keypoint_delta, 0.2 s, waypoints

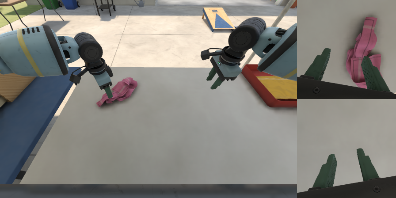R 275 345 383, -1 99 14, -10 -14 98, 38. L -188 388 376, 0 100 7, -54 -6 84, 58. Base. Head 0 50. Camera 532, 0 77 64, 100 0 0

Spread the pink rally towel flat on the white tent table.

R500500500 L471521511492502489508498501
